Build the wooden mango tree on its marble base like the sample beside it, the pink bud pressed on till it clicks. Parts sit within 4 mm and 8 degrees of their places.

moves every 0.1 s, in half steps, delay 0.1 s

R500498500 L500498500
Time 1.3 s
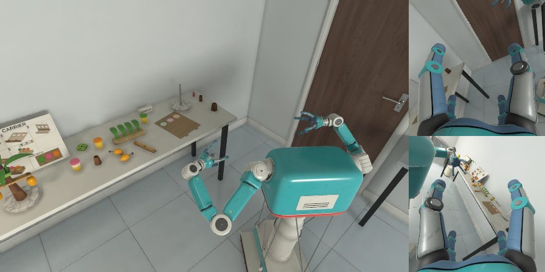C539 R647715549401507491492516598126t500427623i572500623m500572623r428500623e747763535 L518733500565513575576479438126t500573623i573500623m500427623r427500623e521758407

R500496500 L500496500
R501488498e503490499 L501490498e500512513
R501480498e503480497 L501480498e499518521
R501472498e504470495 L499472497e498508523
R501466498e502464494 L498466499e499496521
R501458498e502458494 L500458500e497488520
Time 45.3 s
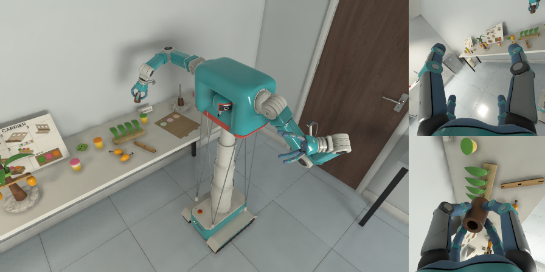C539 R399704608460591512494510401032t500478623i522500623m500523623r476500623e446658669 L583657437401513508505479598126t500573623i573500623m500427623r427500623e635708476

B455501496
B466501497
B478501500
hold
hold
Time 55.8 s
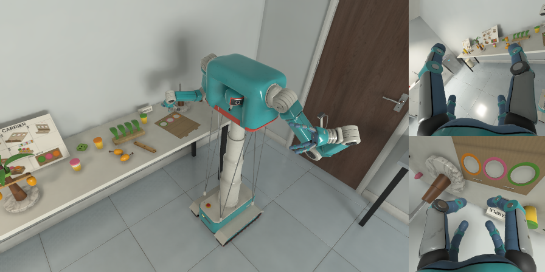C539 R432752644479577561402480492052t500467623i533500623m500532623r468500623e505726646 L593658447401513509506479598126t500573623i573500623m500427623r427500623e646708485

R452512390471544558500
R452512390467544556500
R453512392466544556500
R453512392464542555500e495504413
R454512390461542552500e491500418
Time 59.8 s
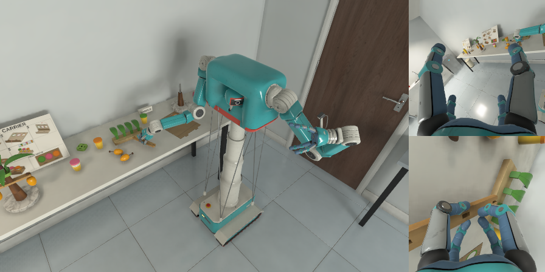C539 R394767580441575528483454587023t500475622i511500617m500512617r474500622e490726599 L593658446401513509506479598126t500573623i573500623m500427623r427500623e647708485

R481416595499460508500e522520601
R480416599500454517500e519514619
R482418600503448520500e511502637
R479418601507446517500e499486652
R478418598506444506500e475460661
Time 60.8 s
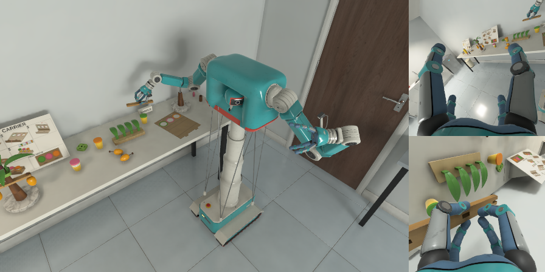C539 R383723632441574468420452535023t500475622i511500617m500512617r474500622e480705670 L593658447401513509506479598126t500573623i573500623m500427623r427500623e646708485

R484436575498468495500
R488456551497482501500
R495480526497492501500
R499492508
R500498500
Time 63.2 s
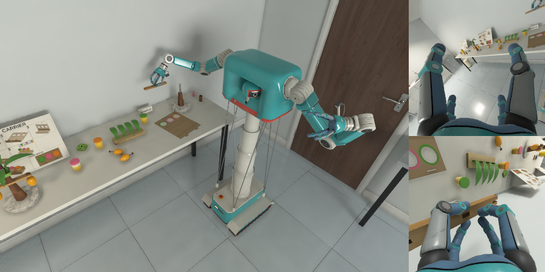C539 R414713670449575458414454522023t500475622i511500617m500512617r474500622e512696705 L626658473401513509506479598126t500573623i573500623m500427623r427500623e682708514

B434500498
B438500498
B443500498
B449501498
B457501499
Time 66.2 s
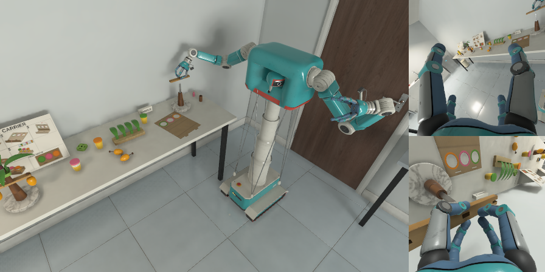C539 R451716702448574457414452521023t500475622i511500617m500512617r475500622e547696732 L662658502401513510507479597126t500573623i573500623m500427623r427500623e715708540

R500506500499500497500
R500516500497500497500
R498520499498500495500
R498518499498502495500
R497516497503502492500r516499493
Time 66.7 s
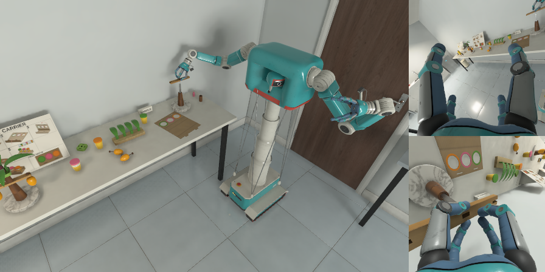C539 R450719702451575456413455521023t500475622i511500617m500512617r475500622e547697731 L662658502401513510507479597126t500573623i573500623m500427623r427500623e715708540

R497518497510500491500r516499493
R498516495516500491500r516499493
R498516493518500491500r516499494
R498514493515498495500r516499494
R499510496510498497500r516499494
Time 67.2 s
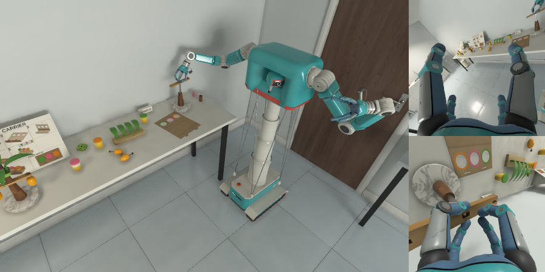C539 R450725701456583465410460517023t500475622i511500617m500512617r475500622e543695731 L662658502401513510507479597126t500573623i573500623m500427623r427500623e715708540

R501506496r516499493
R503504499501500498500r516499493
R503502503r516499493
R504500508498500499500r516499493
R503500510495502502500r516499494
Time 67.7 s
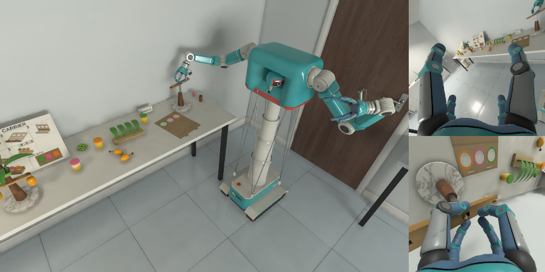C539 R450726701458585467409461515023t500475622i511500617m500512617r475500622e543695731 L661658502401513510507479597126t500573623i573500623m500427623r427500623e715708540

R501500509492502506500r516498494
R502502507488500509500r516498494
R502504505486500510500r516498494
Rr516498494
R501500503497500503500r516498494
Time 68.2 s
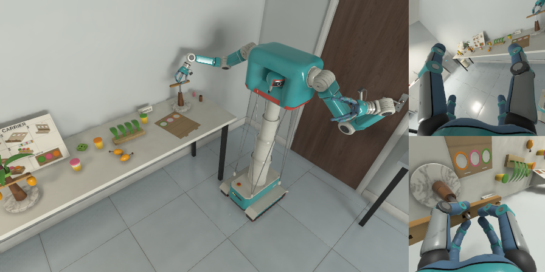C539 R450727702453578460412457520023t500475622i511500617m500512617r475500622e547699730 L662658502401513510507479597126t500573623i573500623m500427623r427500623e715708540

Rr516498493
Rr516498493
R499500502r516498493
R499510502496500501500r515498494
R499522502492500504500r515498494
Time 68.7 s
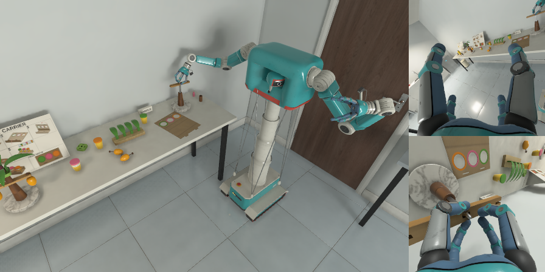C539 R450727702452578459412456520024t500475622i511500617m500512617r475500622e547699730 L662658502401513510507479597126t500573623i573500623m500427623r427500623e715708540

R499540502495500502500r515498494
R502552501r515498494
R500558500r515498494
R500558500r515498494
R500540500r515498494
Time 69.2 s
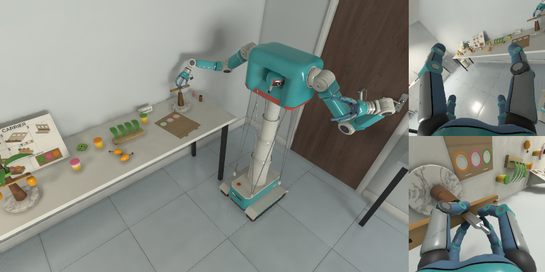C539 R450741702451575456413456522024t500475622i511500617m500512617r475500622e549705726 L661658502401513510507479597126t500573623i573500623m500427623r427500623e715708540

R502520501r515498494
R500506500r515498494
Rr515498494
Rr515498494
Rr515498494
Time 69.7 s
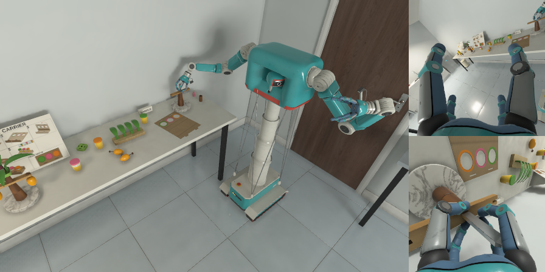C539 R450745702451575456413456522024t500475622i511500617m500512617r475500622e549706725 L662658502401513510507479597126t500573623i573500623m500427623r427500623e715708540

Rt500508497r512498496
Rt500503499r504499499
Rt500499500i501500500m500501500r499500500
Rt500498500i502500500m500502500r498500500
Rt500497500i504500501m500504501r497500500
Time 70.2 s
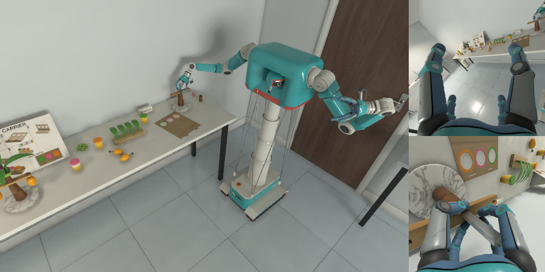C539 R450745702451575456413456522027t500472623i512500617m500513617r472500623e549706725 L662658502401513510507479597126t500573623i573500623m500427623r427500623e715708540

Rt500496500i505500501m500505501r496500500
Rt500494500i514500504m500513504r494500500
Ri515500504m500514504
Rt500499500i514500504m500513504r498500500
Rm500509502
Ri505500501
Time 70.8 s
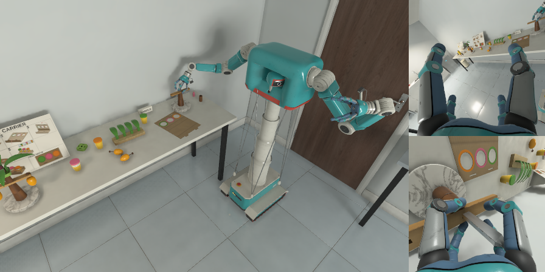C539 R450745702451575456413456522047t500467623i527500622m500527621r467500623e549706725 L662658502401513510507479597126t500573623i573500623m500427623r427500623e715708540

Rm500503501
Rm500502501
Ri501500500
hold
R501498503
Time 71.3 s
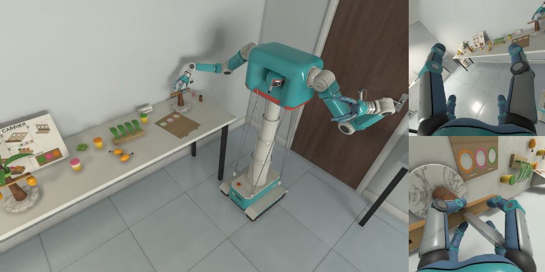C539 R450745702451575456413456522052t500468623i532500623m500533623r467500623e549706725 L662658502401513510507479597126t500573623i573500623m500427623r427500623e715708540

R506490506
R513478511
R523458519
R538446530500502500500
R564458542502514494500
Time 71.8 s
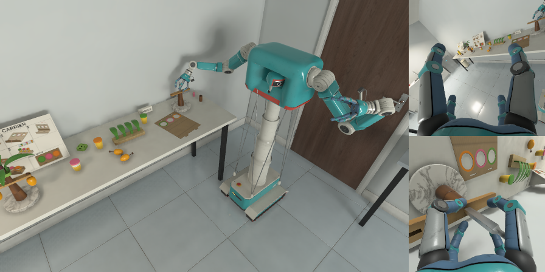C539 R454739706451575457413456522052t500468623i532500623m500533623r467500623e554703730 L661658502401513510507479597126t500573623i573500623m500427623r427500623e715708540

R587484548508530488500
R586508539516544491500t500503499i495500499m500494498r505500499
R573524528519554494500t500501500i499500500m500499500r501500500e585524494
R566532523517558495500t500503499i496500499m500495499r504500499e573536475
R565536525513562492500t500499501i502500501m500502501r499500501
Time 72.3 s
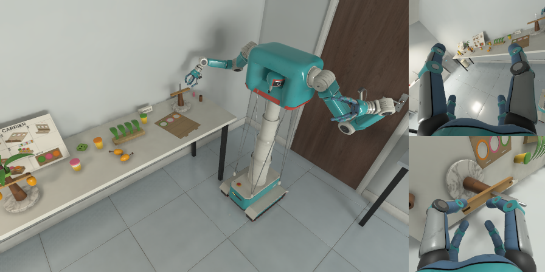C539 R475739716446582485423458548048t500469622i530500622m500530622r469500622e577707732 L662658502401513510507479598126t500573623i573500623m500427623r427500623e715708540

R570538529500560481500
R577544534488556468500
R580556537485550465500
R577562535490544469500
R547560523497528480500
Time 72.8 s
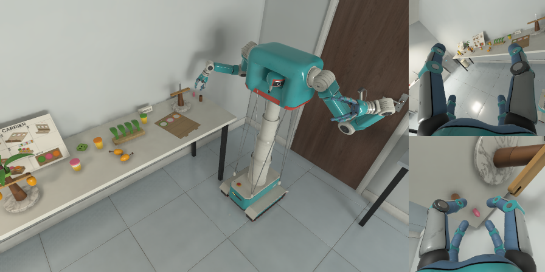C539 R495753726465593506449476583050t500468623i532500623m500531623r468500623e587712726 L662658502401513510507479598126t500573623i573500623m500427623r427500623e715708540

R515550512499514491500
R499528504
R498508499
hold
R500498500
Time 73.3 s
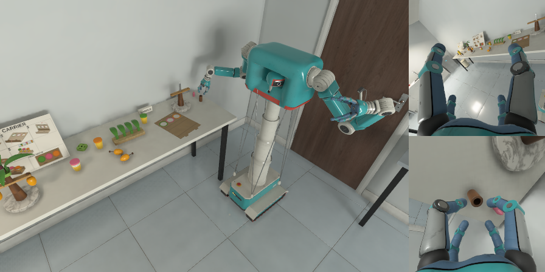C539 R499762728472596508456480588050t500468623i532500623m500531623r468500623e587714724 L661658502401513510507479597126t500573623i573500623m500427623r427500623e715708540

R497502501
R489518502
R480536503
R482548502
R489550500502498501500
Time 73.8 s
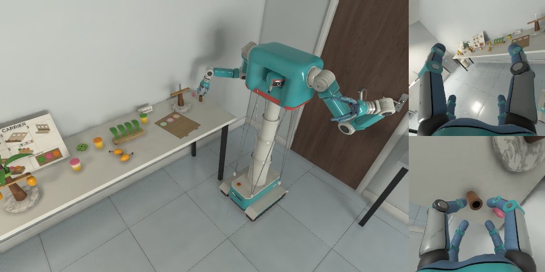C539 R496768729472596508456480588050t500468623i532500623m500531623r468500623e584716722 L662658502401513510507479597126t500573623i573500623m500427623r427500623e715708540

R496544501
R499532502500500500500
R500522500
R500514500
R500506500
